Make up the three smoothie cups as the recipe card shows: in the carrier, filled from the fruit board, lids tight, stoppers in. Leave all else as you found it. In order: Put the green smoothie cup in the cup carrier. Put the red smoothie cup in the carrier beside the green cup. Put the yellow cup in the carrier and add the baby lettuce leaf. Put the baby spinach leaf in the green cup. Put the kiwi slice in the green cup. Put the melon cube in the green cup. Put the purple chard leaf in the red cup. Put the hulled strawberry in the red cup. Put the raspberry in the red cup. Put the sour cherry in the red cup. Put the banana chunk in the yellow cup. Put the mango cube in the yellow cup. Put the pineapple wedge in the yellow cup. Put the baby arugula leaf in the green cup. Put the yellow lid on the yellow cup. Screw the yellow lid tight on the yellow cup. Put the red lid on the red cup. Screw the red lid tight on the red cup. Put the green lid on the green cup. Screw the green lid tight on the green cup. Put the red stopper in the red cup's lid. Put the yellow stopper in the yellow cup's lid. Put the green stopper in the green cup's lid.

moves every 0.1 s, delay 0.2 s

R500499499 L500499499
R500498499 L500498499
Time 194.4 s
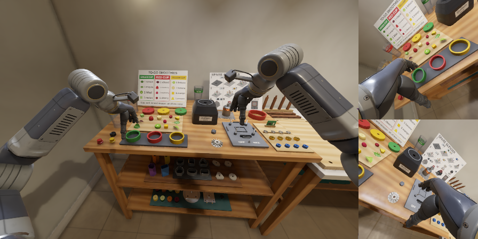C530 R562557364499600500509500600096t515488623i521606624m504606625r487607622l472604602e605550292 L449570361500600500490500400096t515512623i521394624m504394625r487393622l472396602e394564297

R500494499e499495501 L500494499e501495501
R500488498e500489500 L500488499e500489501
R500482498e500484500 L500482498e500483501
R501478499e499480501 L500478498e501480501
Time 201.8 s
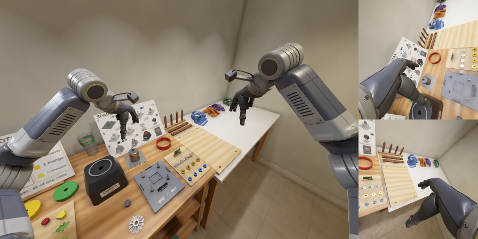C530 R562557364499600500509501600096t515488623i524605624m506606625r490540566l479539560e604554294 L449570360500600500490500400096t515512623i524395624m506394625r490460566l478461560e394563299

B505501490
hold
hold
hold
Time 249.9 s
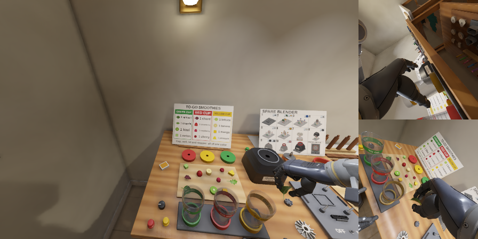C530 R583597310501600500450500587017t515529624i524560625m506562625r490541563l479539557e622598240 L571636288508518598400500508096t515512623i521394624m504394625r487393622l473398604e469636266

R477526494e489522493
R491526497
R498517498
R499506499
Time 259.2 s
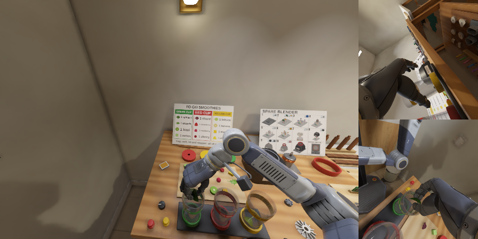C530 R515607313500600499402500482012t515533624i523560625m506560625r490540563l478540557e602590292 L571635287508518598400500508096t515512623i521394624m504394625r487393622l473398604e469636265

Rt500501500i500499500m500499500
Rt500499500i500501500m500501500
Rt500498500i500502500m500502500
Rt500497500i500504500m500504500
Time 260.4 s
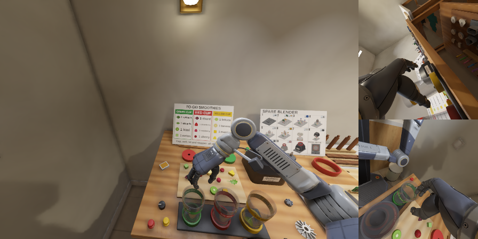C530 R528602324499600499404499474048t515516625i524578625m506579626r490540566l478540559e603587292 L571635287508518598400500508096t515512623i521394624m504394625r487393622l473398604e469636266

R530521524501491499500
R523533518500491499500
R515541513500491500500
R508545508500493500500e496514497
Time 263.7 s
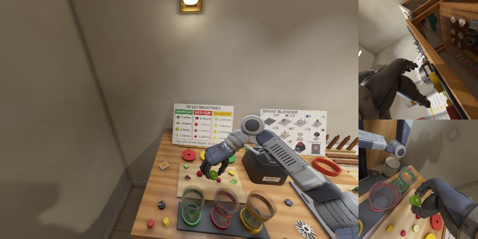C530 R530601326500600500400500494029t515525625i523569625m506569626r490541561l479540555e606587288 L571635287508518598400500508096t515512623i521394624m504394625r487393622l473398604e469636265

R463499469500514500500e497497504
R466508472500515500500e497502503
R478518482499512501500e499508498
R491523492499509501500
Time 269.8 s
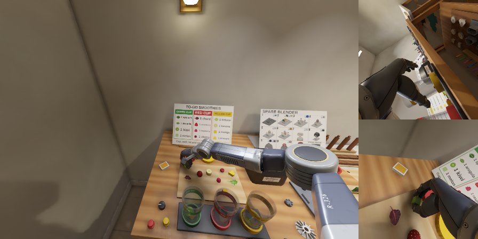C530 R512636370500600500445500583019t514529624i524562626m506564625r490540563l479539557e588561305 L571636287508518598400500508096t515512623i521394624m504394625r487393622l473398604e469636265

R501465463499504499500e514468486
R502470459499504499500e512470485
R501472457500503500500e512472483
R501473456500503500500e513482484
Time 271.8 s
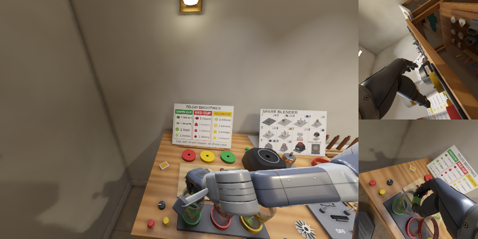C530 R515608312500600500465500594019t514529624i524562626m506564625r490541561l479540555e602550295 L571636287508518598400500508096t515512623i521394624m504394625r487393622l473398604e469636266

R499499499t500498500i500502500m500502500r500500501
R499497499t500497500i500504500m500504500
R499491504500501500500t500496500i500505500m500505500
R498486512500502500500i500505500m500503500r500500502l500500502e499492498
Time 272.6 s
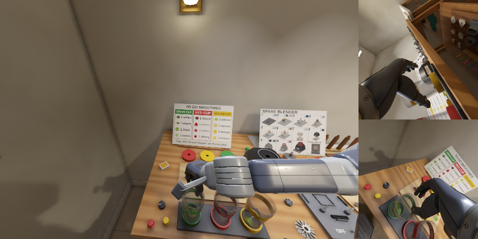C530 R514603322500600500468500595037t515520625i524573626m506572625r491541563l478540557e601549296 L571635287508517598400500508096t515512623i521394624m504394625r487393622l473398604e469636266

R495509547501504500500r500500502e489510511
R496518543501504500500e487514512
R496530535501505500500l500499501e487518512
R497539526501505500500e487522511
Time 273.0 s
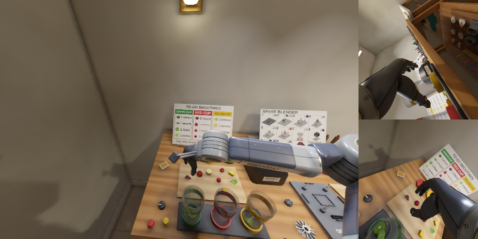C530 R512606343500600499474501597044t515517624i523577626m506576625r490541565l478540558e596553300 L571636287508518598400500508096t515512623i521394624m504394625r487393622l473398604e469636265

R498545516501504500500e492527508
R498547509501504500500l501500500e493527506 Le499498500
R498541503501503500500e493523504
R498530499501502500500e496517502
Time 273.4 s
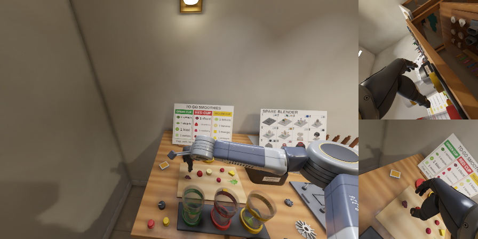C530 R512625354500600499480501598045t515517624i523577626m506576625r490541566l478539559e591564304 L571636287508518598400500508096t515512623i521394624m504394625r487393622l473398604e469636265

R499515499
hold
hold
hold
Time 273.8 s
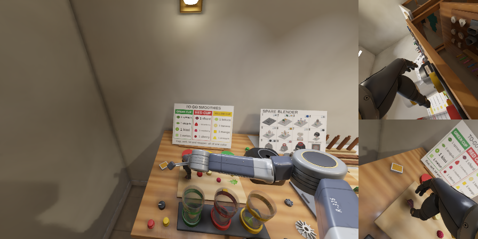C530 R511635355500600500483500599045t515517624i523577626m506576625r490541566l479539559e590568305 L571635287508518598400500508096t515512623i521394624m504394625r487393622l473398604e469636265

R500513498
R500526498
R500525499e498513500
R500517499
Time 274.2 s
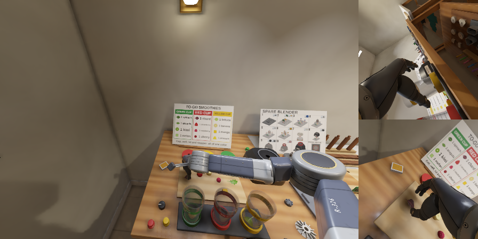C530 R512639354500600500483500599045t515517624i523577626m506576625r490541566l479539559e590572305 L571635287508518598400500508096t515512623i521394624m504394625r487393622l473398604e469636266

R499508499500500500500
hold
R499500498
Rt500505500i501495499m500496500
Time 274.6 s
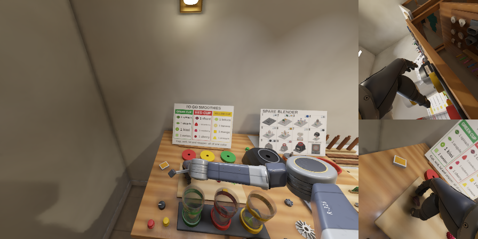C530 R512645355500600500483500599044t515517624i523577626m506576625r490541566l479539559e589574305 L571635287508518598400500508096t515512623i521394624m504394625r487393622l473398604e469636265

Ri501494499
Rt500505500i500494500m500496500
Rt500505500i500496500m500496500
Rt500505500i500496500m500496500
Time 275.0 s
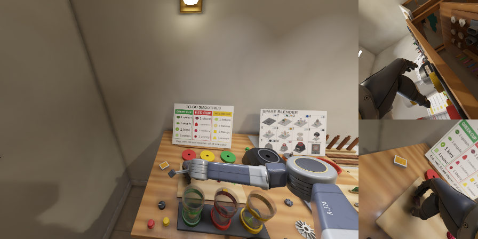C530 R512645354500600500483500599037t515520625i524572625m506573625r490541566l479539559e589574305 L571635287508518598400500508096t515512623i521394624m504394625r487393622l473398604e469636266

Rt500505500i500495500m500496500
Rt500506500i500495500m500496500
Rt500506499i500495500m500496500
Rt500506499i500495500m500496500
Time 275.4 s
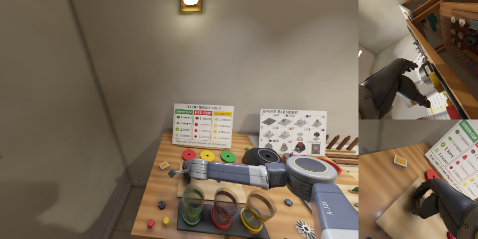C530 R512645354500600500483500599028t515524625i524566625m506568625r490541566l479539559e589574305 L571635287508518598400500508096t515512623i521394624m504394625r487393622l473398604e469636266

Rt500506500i500495500m500496500
Ri500495500m500496500
Rt500503500i500495500m500495500
Rt500505500i500495500m500495500
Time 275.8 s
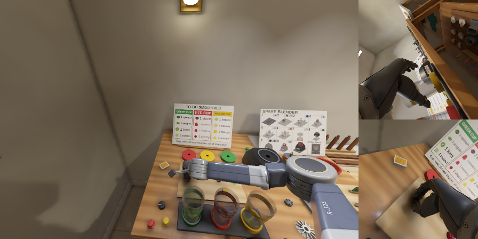C530 R512645354500600500483500599015t515531625i524559625m506562625r490541566l479539559e589574305 L571635287508518598400500508096t515512623i521394624m504394625r487393622l473398604e469636266

Rt500506500i500497500m500495500
Rm500496500
Rt500503499i499498500m500499500
Rt500504498i499497499m500499499r500500498l500500499
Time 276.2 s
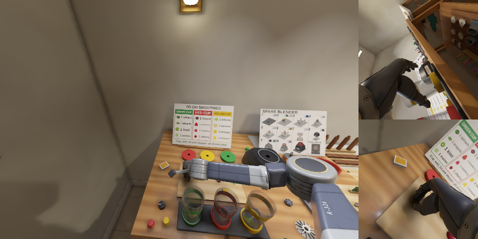C530 R512645354500600500483500599009t515533625i524556626m506558625r490541566l479539559e589574305 L571635287508518598400500508096t515512623i521394624m504394625r487393622l473398604e469636266

Rr500500497l500500498
Rt501506499i500496499m500497499l500500497
Rr500500497
R499499499
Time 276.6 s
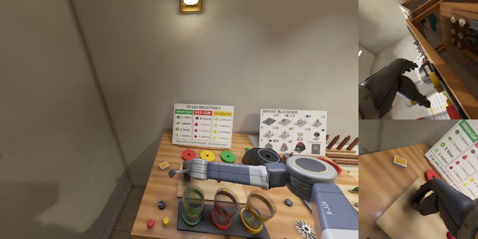C530 R512645354500600500483500599006t515535624i524555625m506557625r490541563l479539557e589574305 L571635287508518598400500508096t515512623i521394624m504394625r487393622l473398604e469636265

R499498499l500501499
R499497500t500503499l500501499
R499497500i499498499r499501499
R499497499
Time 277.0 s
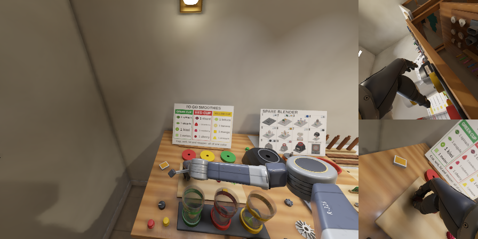C530 R512645354500600500483500599002t515538624i524553625m506556625r491541561l479540555e589574305 L571635287508518598400500508096t515512623i521394624m504394625r487393622l473398604e469636265

R499496499
R499496499i500498500
R499495499
R499492499
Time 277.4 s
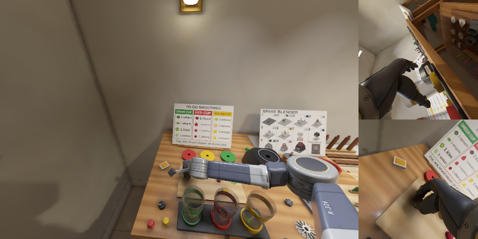C530 R512643354500600500483500599001t515538624i524553625m506556625r490541561l478540555e590573305 L571635287508518598400500508096t515512623i521394624m504394625r487393622l473398604e469636265

R500488499
R500482499
R501471497t500501500e504481499
R502461494i500499499m500499500r500500501l501499501e507475497 Le499499500
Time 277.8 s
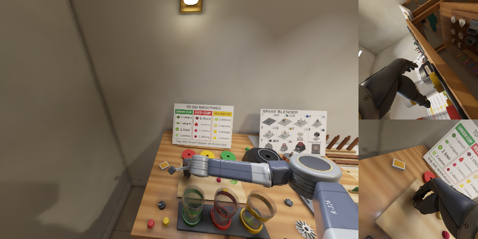C530 R512638354500600500483500599001t515538624i524553625m506556625r490541561l478540555e590571304 L571635287508518598400500508096t515512623i521394624m504394625r487393622l473398604e469636265

R507457488500497500500e516475491
R513458479499493500500r500499502e524477484
R519462472500490500500t501501500l500500501e529477477
R522469467500488500500i499500500
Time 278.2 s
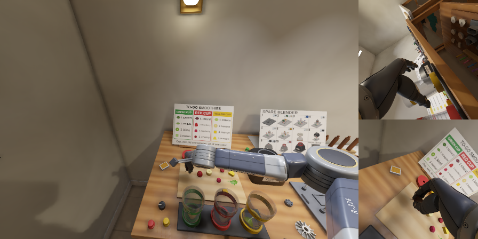C530 R516621349500600500478500598002t515537624i524552625m506555625r490541562l479539556e597560300 L571636287508518598400500508096t515512623i521394624m504394625r487393622l473398604e469636265

R524473465499487500500r500500501l500500501
R525475463499487500500
R525475462499487500500i500499500r500500501
R524476462499487500500e530505457
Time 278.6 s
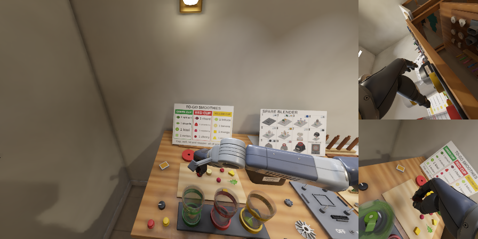C530 R526608334499600500460500592002t515537625i523553625m506555625r490540563l478539557e612553285 L571636287508518598400500508096t515512623i521394624m504394625r487393622l473398604e469636265

R524476463500487500500m500501500e526515457
R525480464499487500500t500501499e522517456
R523496466499488500500
R519513470499490500500
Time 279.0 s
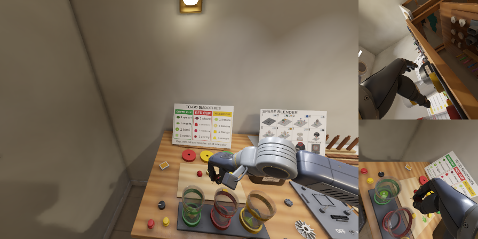C530 R538598318500600500443500582002t515537624i524553625m506556625r490540564l478539557e624557266 L571636287508518598400500508096t515512623i521394624m504394625r487393622l473398604e469636266

R511523482499494500500t500502500m500499500
R503525493t500503500i500498500m500498500r500500499
R499515499t500504499l500500499
R498504500r500501498
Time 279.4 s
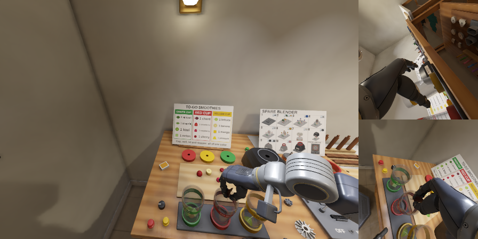C530 R543606310500600500435500576002t515537624i524553625m506556625r490540564l478539557e628568254 L571636288508518598400500508096t515512623i521394624m504394625r487393622l473398604e469636266

R498500499t500503499i499497499
Rt500502500i499498499
Rl501500500
Rt501502500r500500501
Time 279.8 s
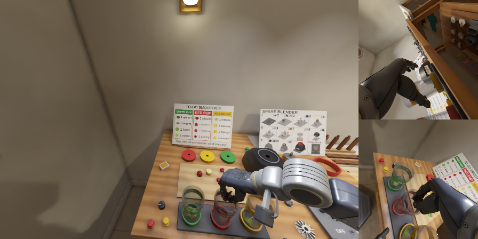C530 R543608310500600499435500576001t515538624i524552626m506555625r490541562l478539556e628569253 L571636287508518598400500508096t515512623i521394624m504394625r487393622l473398604e469636266

Rt500501500i500499500
R499499500t500500499i500499500m500501500r500500499l499500500
R499498499t500499500i500501500m500502500r500500499
Rt500497500i500503500m500503500
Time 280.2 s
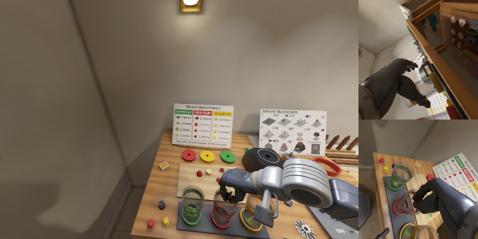C530 R544607310500600499435500576002t515537625i524552626m506555625r490541562l479539557e628569253 L571636287508518598400500508096t515512623i521394624m504394625r487393622l473398604e469636266

Rt500496500i500505500m500504500
Rt500492500i500512500m500508500r500500501l501500501
R498496503t500485500i500518500m500514500r500500502l501500502
R496488509t500489500i500515500
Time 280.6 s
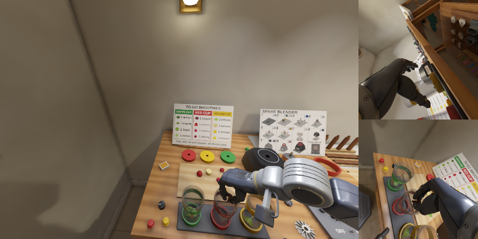C530 R544607310500600499435500576011t515533624i524557626m506560625r490541562l478539557e628569253 L571636287508518598400500508096t515512623i521394624m504394625r487393622l473398604e469636266

R492487522t500497500i500504500m500503500r500500502e496489523
R488493538t500494500i500507500m500507500r500500502l501500501e490491536
R485498549t500494500i500506500m500507500e483494544
R484500552l500500501e481497543
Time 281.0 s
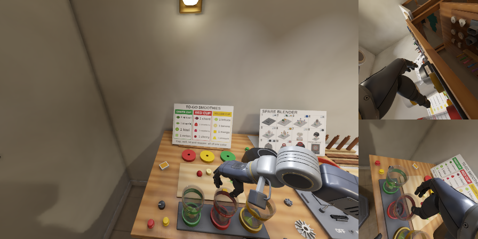C530 R541603320500600499435500576032t515523625i524570626m506570625r490541564l478539558e625565264 L571636288508517598400500508096t515512623i521394624m504394625r487393622l473398604e469636266

R484502551501500500500r500499501l500500501e479499539
R484506550e478503536
R485515546e478508532
R487527541
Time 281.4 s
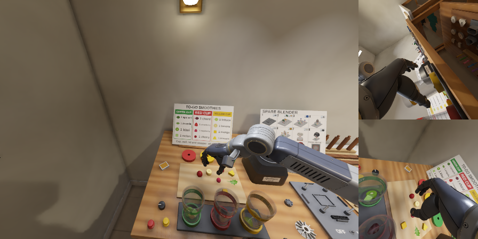C530 R534605343500600499435501576045t514517624i524577626m506577625r490540566l479539560e616564282 L571636287508518598400500508096t515512623i521394624m504394625r487393622l473398604e469636265

R490538533502501500500
R493546522e487526511
R496546511e492522505
R498539503
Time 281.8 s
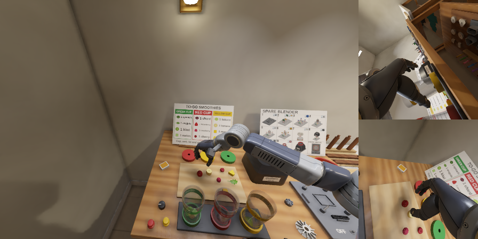C530 R530621358500600499436500577045t514517624i524577626m506578625r490540566l479539560e608573290 L571636287508518598400500508096t515512623i521394624m504394625r487393622l473398604e469636265

R499526499
R499510499
R499501499500500500500
hold
